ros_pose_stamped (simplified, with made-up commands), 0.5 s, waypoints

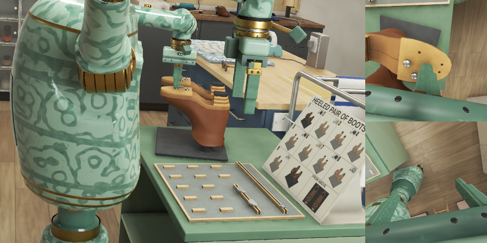R 318 -354 432, 0 0 -100, 0 -100 0, 110. L 276 555 242, 0 0 -100, -100 7 0, 0. Base. Camera 84 -1454 702, 11 95 -28, 99 -8 10
right_pose: {position: {x: 0.3175, y: -0.3536, z: 0.4315}, orientation: {x: -1.000, y: -0.001, z: 0.000, w: 0.001}}
right_gripper: {position: 0.1100}
left_pose: {position: {x: 0.2761, y: 0.5545, z: 0.2420}, orientation: {x: -0.683, y: 0.731, z: 0.003, w: 0.000}}
left_gripper: {position: 0.0000}
base: {forward: 0.0000, left: 0.0000, turn_left: 0.000}

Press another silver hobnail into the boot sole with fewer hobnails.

right_pose: {position: {x: 0.3189, y: -0.3517, z: 0.4319}, orientation: {x: -1.000, y: -0.001, z: 0.000, w: 0.000}}
left_pose: {position: {x: 0.2761, y: 0.5545, z: 0.2458}, orientation: {x: -0.683, y: 0.731, z: 0.003, w: -0.004}}
left_gripper: {position: 0.0003}
base: {forward: 0.0003, left: -0.0004, turn_left: 0.000}
